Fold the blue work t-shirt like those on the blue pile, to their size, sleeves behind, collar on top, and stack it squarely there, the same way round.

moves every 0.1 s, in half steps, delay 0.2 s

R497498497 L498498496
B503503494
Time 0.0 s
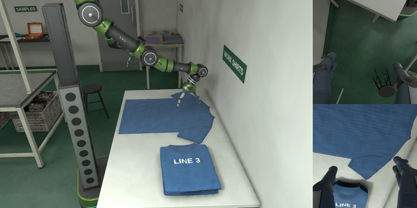C529 R549685579500600500596500529126t500425646i512574647m488574647e485600569 L443686777500600500404500471126t500575645i512426647m488426647e414613710

B511509480
L500498500 B521517463
B529523449
B534526441
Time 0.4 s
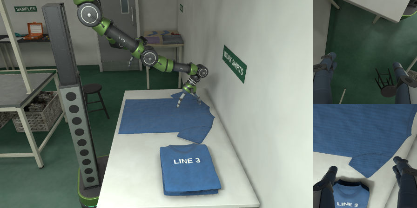C529 R549685575500600500597500525126t500425646i512574647m488574647e486599568 L452685776500600500403500475126t500575645i512426647m488426647e418613711

B534526440
B530523447
B522518460
B512510477
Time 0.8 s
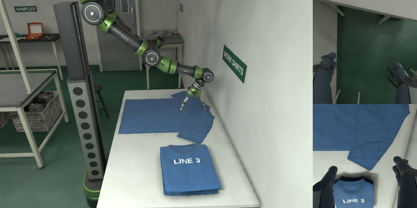C529 R554686562499600500600501508126t500425646i512574647m488574647e490598565 L494686777499600499400499492126t500575645i512426647m488426647e447612717

hold
hold
hold
hold
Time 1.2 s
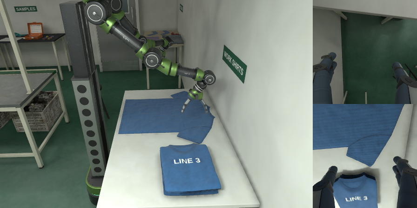C529 R554686556500600500600500502126t500425646i512574647m488574647e490600563 L506686774499600500400499498126t500575645i512426647m488426647e459613718

hold
hold
hold
hold
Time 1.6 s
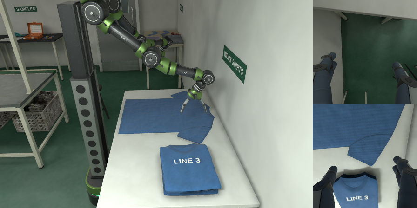C529 R554685556500600500600500502126t500425646i512574647m488574647e490599563 L505686774500600500400500498126t500575645i512426647m488426647e460612718

hold
hold
hold
hold
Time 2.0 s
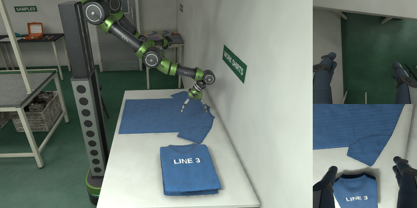C529 R554685556500600500600500502126t500425646i512574647m488574647e490600563 L506686774500600500400500498126t500575645i512426647m488426647e460613718

R499498487502504499500 L493514481499496494500t500496500i500504500m500504500
R498496472503508497500 L485528458498492490500t500488500i500512500m500512500
R497494455504514494500 L476542428496488482500t500488500i500512500m500512500
R496494444505518491500 L470544406496486478500t500489500i500511500m500511500
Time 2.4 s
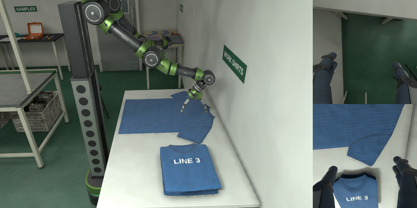C529 R554685555500600500600500501126t500425646i512574647m488574647e490599563 L505687773501600499400501497126t500573646i512428647m488428647e459613718

R495494441505522491500 L468540392495484474500t500489500i500511500m500511500
R497494440505522491500 L467534385495484474500t500489500i500511500m500511500
R496492443503522492500 L471524384495484474500t500489500i500511500m500511500
R495494447503522492500 L472514381495484476500i500505500m500505500
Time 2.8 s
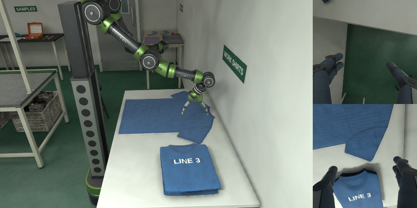C529 R554685546505600502599496490126t500425646i512574647m488574647e488601558 L501694758514599498402514488098t500558646i512443647m488443647e447623706

R494494450501524493500 L472502381494482477500t500499500
R495492452501524493500 L469492380492482477500t500493500i500505500m500505500
R494490454501522493500 L468482383493482479500t500482498i500514499m500514499
R493490455501522493500 L466474383491484480500t500496500i500503500m500503500
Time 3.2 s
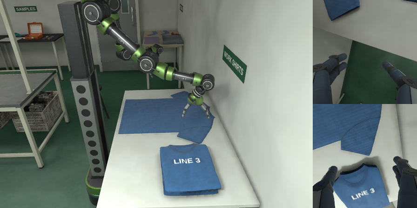C529 R554684537509600503597492477126t500425646i512574647m488574647e485603552 L497697737528596497406527478083t500550646i512451647m488451647e431630691

R492492459502522495500 L465466386492484482500t500505500i500497500m500497500
R494492463502524495500 L464462389491482484500
R496492467500524496500 L463456391490480487500
R495490469500524496500 L462454394489480490500
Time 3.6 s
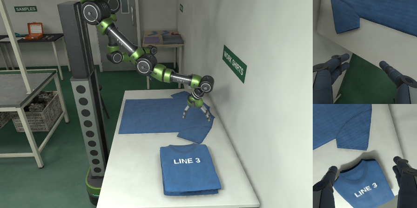C529 R554683529513599503593488464126t500425646i512574647m488574647e483604548 L492692717539592497413536467073t500545646i512455647m488455647e415632678

R495490474500522496500 L457450397489478494500
R494488478500522496500 L454452400491476500500
R498488486502522495500 L453458407494470507500
R498488490502522495500 L455468422497470512500
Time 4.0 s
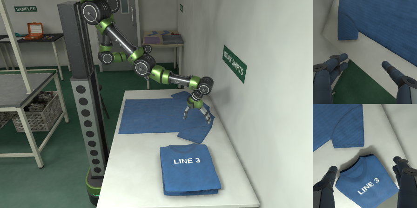C529 R553681524516599501586486451126t500425646i512574647m488574647e481605546 L486684699544590498420539454079t500549646i512452647m488452647e399630670

R500492496501516497500 L469482451498478510500
L483492477498488505500
hold
hold
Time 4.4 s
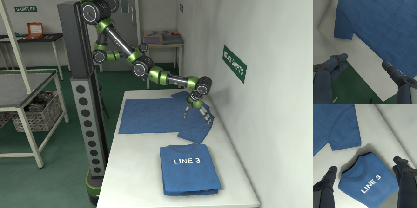C529 R553680522518598500580485442126t500425646i512574647m488574647e478607545 L479679686539592503426534442080t500549646i512452647m488452647e388627670

hold
hold
hold
hold
L496500502
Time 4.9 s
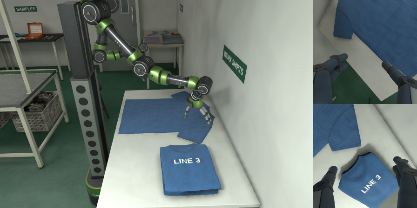C529 R554680522518598500580485441126t500425646i512574647m488574647e479607544 L479679686539592503426533441080t500549646i512452647m488452647e387627671

hold
hold
R499494503501508497500t500507500i500493500m500493500 L495500489505488506500t500493500i500507500m500507500
R501490506501516497500t500512500i500488500m500488500 L492502473510476513500t500489500i500512500m500512500
R503488507503522497500t500511500i500489500m500489500 L496502453513468514500t500489500
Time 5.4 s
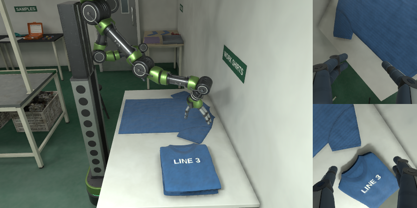C529 R554680522518598500580485441126t500425646i512574647m488574647e479607544 L479679686539592503426533441080t500549646i512452647m488452647e387627671

R504488509501524497500t500511499i500490499m500490499 L504500437514464511500t500488500i500512500m500512500
R504490509502524499500t500511500i500489500m500489500 L514498416513464505500t500497500i500503500m500503500
R504492509502524499500t500511500i500489500m500489500 L519496397509464500500t500486497i500511498m500511498
R504492509502524499500t500512500i500488500m500488500 L517494384503468497500t500495500i500505500m500505500
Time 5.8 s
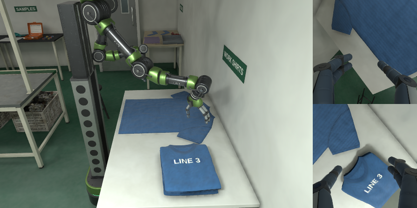C529 R554678523520598498572484433106t500438646i512561647m488561647e477608545 L478679680531594516434533432056t500537646i512464647m488464647e387627677

R504492509502524499500t500511500i500489500m500489500 L513494380497470495500t500487497i500510498m500510498
R502492510501522502500t500511500i500489500m500489500 L506494378494474496500t500501501i500500501m500500501
R502490510501522502500t500511500i500488500m500488500 L497496378492478497500
R502490510501524502500t500512500i500488500m500488500 L491496379490482498500
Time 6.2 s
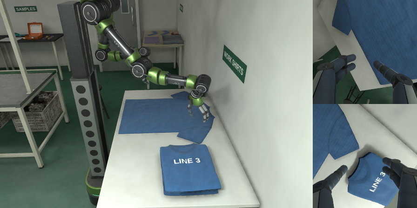C529 R555677524519598496562485423079t500452646i512547647m488547647e476609545 L482679662527593526449537422039t500528645i512472646m488472646e393629687

R501492511503524501500t500501500i500499500m500499500 L484496380488482499500
R501492513503524503500t500510498i500493499m500493499 L476496381485484500500
R500492515503522503500t500504500i500496500m500496500 L471494384484486503500t500501500
R500492515502522504500t500509498i500493499m500493499 L465494386484488503500
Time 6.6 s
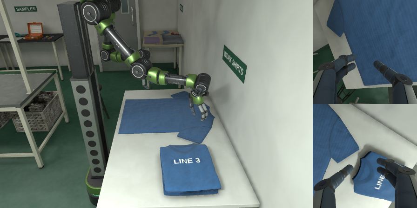C529 R556676526518598494551486415055t500463646i512535647m488535647e475610546 L481678641525593525460534415041t500529645i512471647m488471647e402631689

R499492518502522504500t500520495i500483497m500483497 L459494387485488505500
R499492518503524505500t500505499i500496499m500496499 L454494389485488507500
R500492520504524505500t500495502i500502501m500502501 L448492392484490509500
R501492522504524505500t500489503 L443492394484490509500
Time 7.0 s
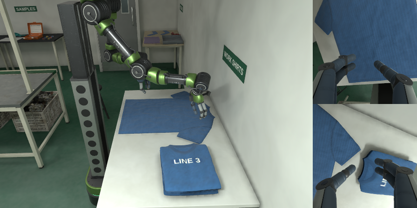C529 R557675528515599494539488409038t500473644i512528646m488528646e475611547 L475678620522596520466526410042t500530645i512471647m488471647e409632687

R500492524504522505500 L439490396484492509500
R499492527505522506500 L434490400485492511500
R500492529505522506500 L430488405486494513500
R501492530505522506500 L424488407486494513500
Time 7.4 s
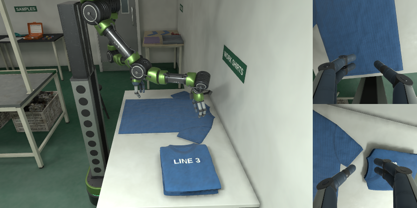C529 R557674531511599494526492404043t500469645i512530647m488530647e475611548 L466676601516598513471517406042t500530645i512471647m488471647e415632682

R499490531506522508500 L422486408486494513500
R498490534506520508500 L418486412489494514500
R498490534506520508500 L419484419489496514500
R497492532505516506500 L427486432491496513500
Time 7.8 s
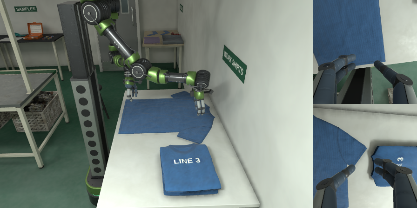C529 R557673536506600496514496401044t500469645i512530647m488530647e475611549 L454675584509599506474508404042t500530645i512471647m488471647e418632676

R497494528505514506500 L442488450492498510500
L464492470494498507500
hold
hold
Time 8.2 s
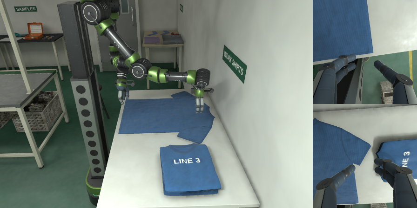C529 R557672541501600499504499400044t500469645i512530647m488530647e475612551 L442672572502600501476502403042t500530645i512471647m488471647e420632670

L496498502
hold
hold
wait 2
R495496504
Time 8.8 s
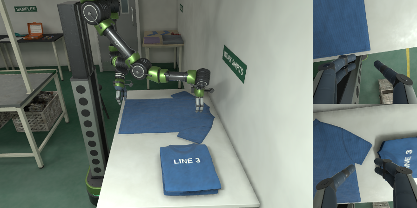C529 R557672542500600500502500400044t500469645i512530647m488530647e475612551 L439672570500600500476500403042t500530645i512471647m488471647e420632669

hold
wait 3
R498502501e502504499 L499506503e501506497
R498514501e502516499 L499516503e501516497
R498528501e502530499 L499530503e501530497
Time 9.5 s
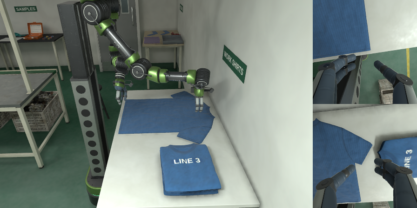C529 R557672542500600500502500400044t500469645i512530647m488530647e475612551 L439672570500600500476500403042t500530645i512471647m488471647e420632669

R499542503e502542499 L496544502e501542497
R499554503e502548499 L496556502e500550500
R497562503e502552499 L496564502e500552500
R496560502e502552499 L499560503e500552500
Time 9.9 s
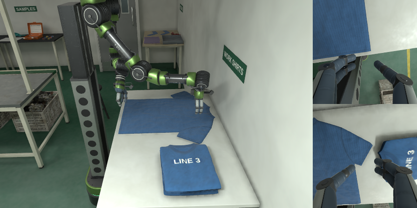C529 R557676542500600500502500400044t500469645i512530647m488530647e475616551 L440676570500600500476500403042t500530645i512471647m488471647e420636669

R496554502e502552499 L499554503500500500500e502552499
R498550501e502552499 L499550503e501552497
R498550501e502552499 L496552502e501554497
R498550501e502552499 L498552501e501554497
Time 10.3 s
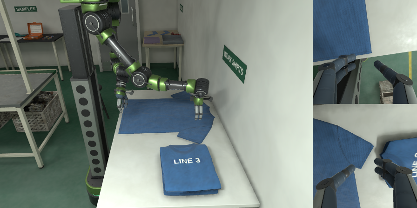C529 R557687542500600500502500400044t500469645i512530647m488530647e475625551 L440687570500600500476500403042t500530645i512471647m488471647e420645669

R497552503e502552499 L498554501e501554497
R497552503e500552500 L498552501e502552499
R497550503e500552500 L496552502e500552500
R498548501e502552499 L497550503e500552500
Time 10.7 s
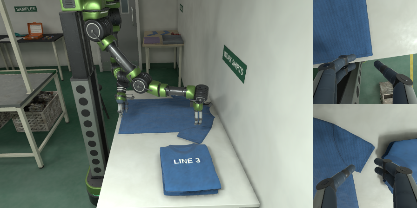C529 R557696542500600500502500400044t500469645i512530647m488530647e475634551 L440696570500600500476500403042t500530645i512471647m488471647e420654669

R498550501e502552499 L499550503e500554500
R498552501e502552499 L499552503e501554497
R498550501e502552499 L498552501e501554497
R499548503e500552500 L498552501e501554497
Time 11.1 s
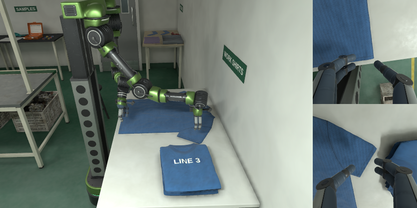C529 R557705542500600500502500400044t500469645i512530647m488530647e475644551 L439705570500600500476500403042t500530645i512471647m488471647e420663669

R499544503e500554500 L498544501e501554497
R497534503e500548500 L498534501e501548497
R496520502e500532500 L499520503e501532497
hold
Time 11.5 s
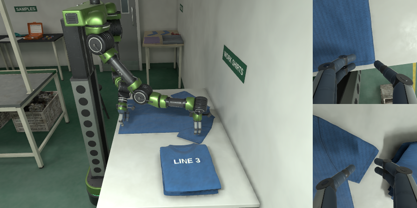C529 R557714542500600500502500400044t500469645i512530647m488530647e475653551 L440714570500600500476500403042t500530645i512471647m488471647e420673669

hold
L496502502
hold
hold
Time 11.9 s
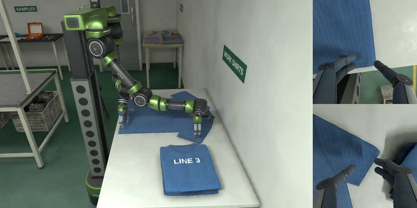C529 R557717542500600500502500400044t500469645i512530647m488530647e475657551 L440717570500600500476500403042t500530645i512471647m488471647e420677669

hold
R501504502 L496504502
R503510501 L493510503
R504518500 L489518505
R507522501 L487524506
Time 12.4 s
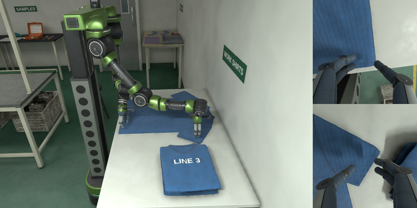C529 R557717542500600500502500400044t500469645i512530647m488530647e475657551 L439717570500600500476500403042t500530645i512471647m488471647e420677669

R507526501 L485528507
R507526501 L485528505
R506526499 L485528507
R506524499499500498500 L486524504
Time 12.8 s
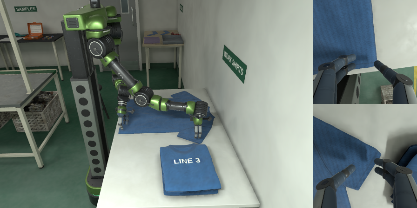C529 R558721542500600500502500400044t500469645i512530647m488530647e477655551 L438721570500600500476500403042t500530645i512471647m488471647e419677670

R506518499 L489520505
R503514501 L490514502
R501508502
L496504502
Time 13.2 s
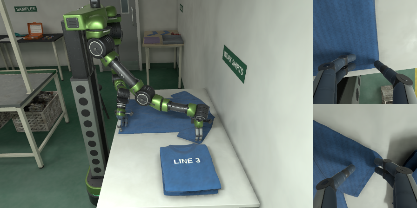C529 R560725542500600500502500400044t500469645i512530647m488530647e479654550 L436725571500600500476500403042t500530645i512471647m488471647e419677672

hold
hold
hold
R499500503 L499502503
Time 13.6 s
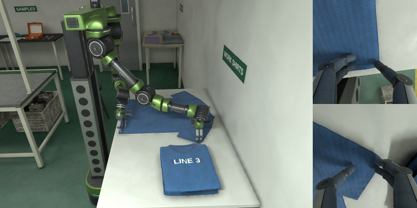C529 R560726542500600500502500400044t500469645i512530647m488530647e479653550 L435726571500600500476500403042t500530645i512471647m488471647e419677672

R499502503 L499504503
hold
R498500501 L498502501
hold
hold
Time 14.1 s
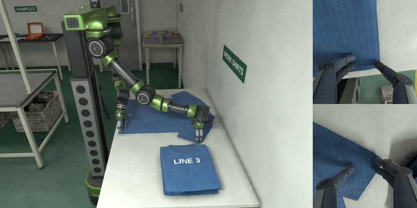C529 R560727542500600500502500400044t500469645i512530647m488530647e479653550 L435727571500600500476500403042t500530645i512471647m488471647e419677672

hold
R496500502 L498502501
R497504503 L498504501
hold
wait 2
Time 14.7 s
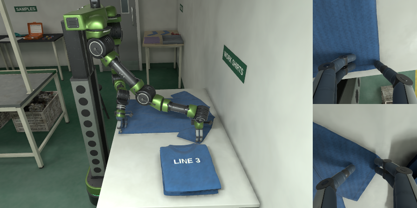C529 R560727542500600500502500400044t500469645i512530647m488530647e479653550 L435727571500600500476500403042t500530645i512471647m488471647e419677672

R498502501 L499502503
R498504501 L499506503
R498504501
Rm500501500
hold
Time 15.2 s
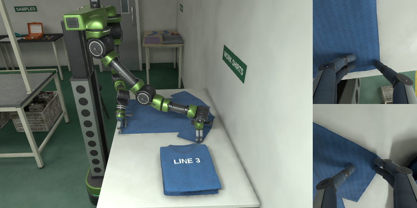C529 R560728542500600500502500400044t500469645i512530647m488530647e480653550 L435728571500600500476500403042t500530645i512471647m488471647e419677672

Ri500501500
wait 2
R497502503t500505500i500495500m500496500 L500502504t500495500i500505500m500505500
R498502505 L499502507
R498502510 L500502509t500495500i500505500m500505500
R498504510t500505500i500495500m500496500 L500502509t500495500i500505500m500505500
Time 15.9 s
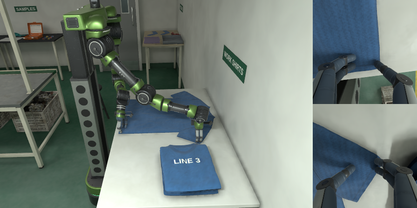C529 R560728542500600500502500400044t500469645i512530647m488530646e480652550 L435728571500600500476500403041t500529645i512472647m488472647e419677672

R496502511t500505500i500495500m500496500 Lt500495500i500505500m500505500
R498502510t500504500i500495500 L499502507t500495500i500505500m500505500
R498502510t500505500i500495500m500496500 L500502509t500495500i500505500m500505500
R498502510t500505500i500495500m500496500 L500502509t500495500i500505500m500505500
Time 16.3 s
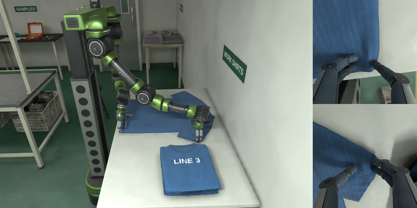C529 R560728543501600500502500400033t500475645i512524647m488526646e480653550 L435728572500600500476500403029t500523645i512477647m488477647e419677673

R496502511i500495500 L500502509t500495500i500505500m500505500
R496504511t500505500i500495500m500496500 L500502509t500495500i500505500m500505500
Rt500504500i500495500m500496501 Lt500495500i500505500m500505500
R497502508t500504500i500495500 L499502507t500495500i500505500m500505500
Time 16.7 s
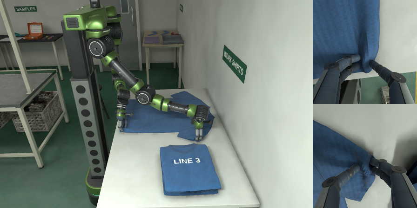C529 R560728544501600500502500400024t500480645i512519647m488522646e479653551 L436728573500600500476500403019t500517646i512481647m488482647e418677674

R497502508t500504500i500495500m500496500 L499502507t500495500i500505500m500505500
R496504511t500505500i500495500m500495500 L500504509t500495500i500506500m500505500
R496504511t500505500i500495500m500495500 L500504509t500495500i500506500m500506500
R498504510t500505500i500495500m500495500 L500504509t500494500i500506500m500506500
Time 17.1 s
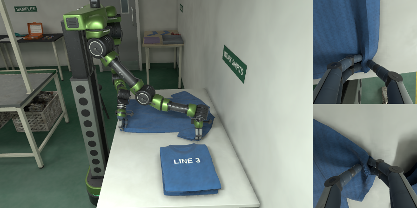C529 R560728545501600500502500400016t500484645i512514647m488519647e479654551 L436728574500600500476500403009t500512646i512486647m488486647e418677675

Rt500505500i500495500m500495500 Lt500494500i500506500m500506500
R497504503t500505500i500494500m500495500 Lt500494499i500506499m500506499
Rt500505500i500494500m500496500 Lt500498499i500507499m500507499
Rt500505500i500494500m500495500 Lt500496498i500503499m500503499
